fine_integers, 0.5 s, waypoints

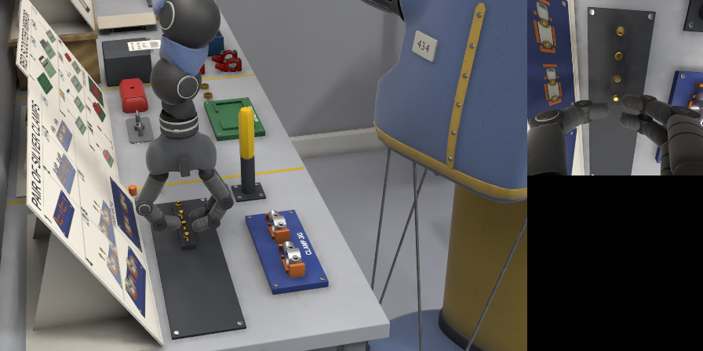R 683 -67 45, 1 0 -100, -91 42 0, 16, tips 0 -20 159, 15 18 160, -15 18 160. Base. Camera 1287 977 813, -52 -70 -49, -80 60 -2
68321,-6740,4486,-16954,26396,-42,1598,0,-2012,15861,1517,1827,15987,-1517,1844,15987,0,0,0

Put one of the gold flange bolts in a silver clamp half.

68127,-6738,2258,-16944,26379,111,1578,0,-2004,15870,1517,1845,15984,-1517,1861,15985,4,0,-3
